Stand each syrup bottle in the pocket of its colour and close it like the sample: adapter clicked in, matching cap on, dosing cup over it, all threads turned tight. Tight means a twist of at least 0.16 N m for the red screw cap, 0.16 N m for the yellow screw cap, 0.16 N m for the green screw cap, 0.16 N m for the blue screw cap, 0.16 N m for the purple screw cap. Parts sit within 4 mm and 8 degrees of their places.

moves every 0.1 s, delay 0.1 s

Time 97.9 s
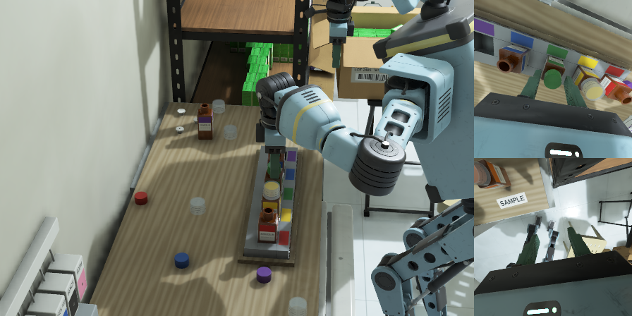C533 R570734728500600500512500599056e622680786 L520747609500600501507501400046e568705550

L500500500499445500500e500497500
L500500500500445501500
L500500500500458501479
L500500500500480500500
hold
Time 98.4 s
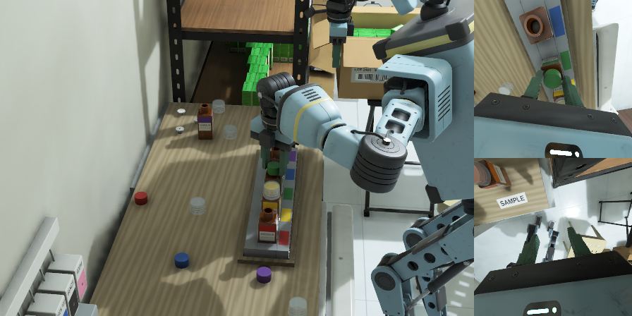C533 R570734728500600500512500599056e622680786 L520747609500600500583500444031e569703550

hold
L500500500500513500500e499504500
L500500500500535500493
L500500500500550500504
L500500500500554499500e499502500
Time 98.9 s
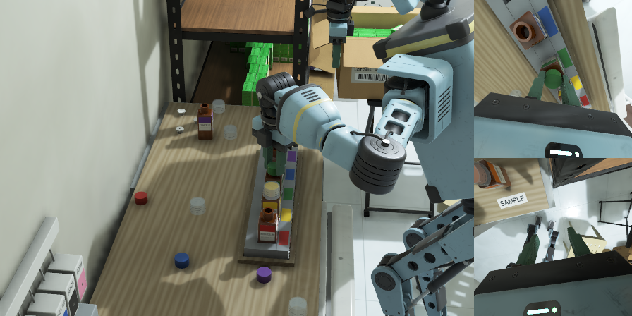C533 R570734728500600500512500599056e622680786 L520747609500600500550500413031e569703550

L500500500500554499500
L500500500500554500500e499505500
L500500500500555500500
L500500500500555499500
L500500500500542499500
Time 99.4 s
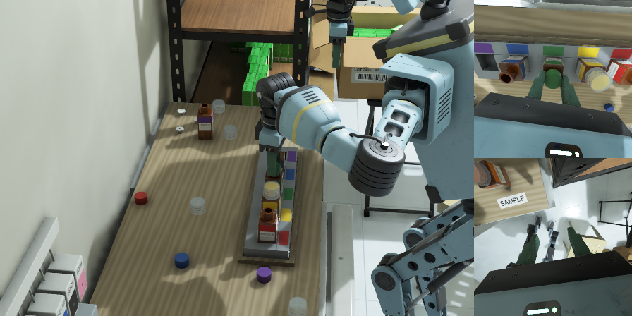C533 R570734728500600500512500599056e622680786 L520747609500600500451500413031e568705550

L500500500500521500500
hold
hold
L501500500500501500515
hold
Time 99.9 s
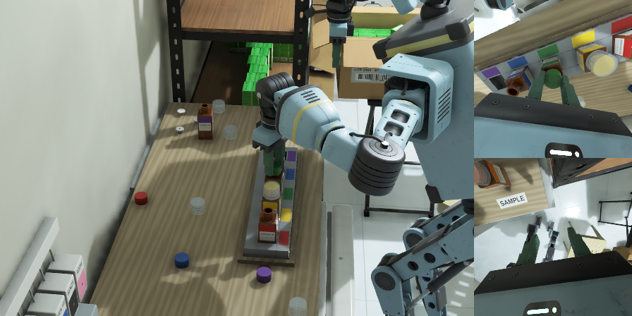C533 R570734728500600500512500599056e622680786 L520747609500600500437500422031e568705550

hold
hold
L499498500
L499490500
L498481503500499500500e490505504
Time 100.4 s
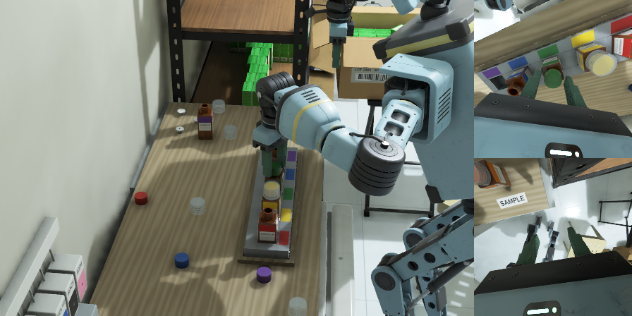C533 R570734728500600500512500599056e622680786 L520745609500600500436500423046e568705550

L489482518500495500500e473505511
L480488534500492500504
L472494547499489500500
L467497555499486500505
L466499558500486500500
